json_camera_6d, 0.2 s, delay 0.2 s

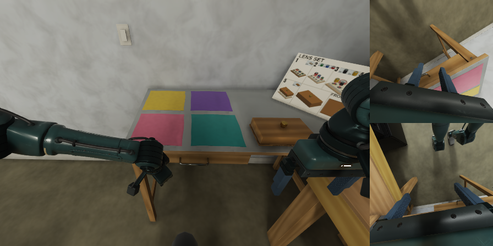R 251 135 335, 1 79 61, -100 1 1, 110. L -95 177 574, -4 48 88, -68 -65 33, 40. Base. Head 0 38. Camera 1383, 0 -79 -61
{"right": {"position": [0.251, 0.135, 0.335], "rotation": [-0.001, 0.613, -0.790, -1.000, 0.006, 0.006], "gripper": 0.110}, "left": {"position": [-0.095, 0.177, 0.574], "rotation": [-0.728, 0.585, -0.358, -0.684, -0.653, 0.326], "gripper": 0.040}, "base": [0.000, 0.000, 0.000], "head": [0.000, 0.661]}

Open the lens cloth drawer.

{"right": {"position": [0.250, 0.135, 0.335], "rotation": [-0.001, 0.613, -0.790, -1.000, 0.006, 0.006], "gripper": 0.110}, "left": {"position": [-0.053, 0.179, 0.613], "rotation": [-0.874, 0.435, -0.216, -0.481, -0.833, 0.272], "gripper": 0.037}, "base": [0.000, 0.000, 0.000], "head": [0.002, 0.661]}
